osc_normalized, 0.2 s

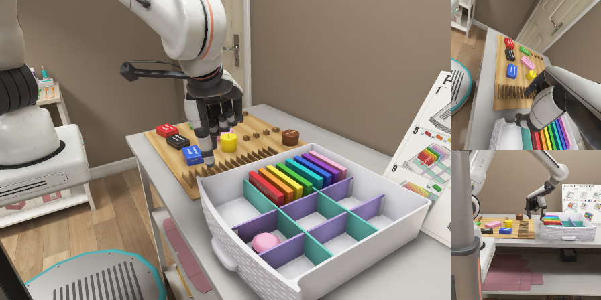R 440 -310 122, 4 -4 -100, 52 85 -1, 36, tips 21 27 177, 21 106 179, 9 62 106, -14 57 94, -30 56 85. Base. Camera 214 -832 406, 40 80 -45, 88 -47 -5

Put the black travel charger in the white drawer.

[-0.001, 0.360, -0.038, -0.003, 0.018, 0.238, 0.47, 0.000, 0.000, 0.000, 0.000, 0.000, 0.000, 0.000, 0.000, 0.000, 0.000, 0.000, 0.000, 0.000, 0.000, 0.000, 0.000, 0.000, 0.000]
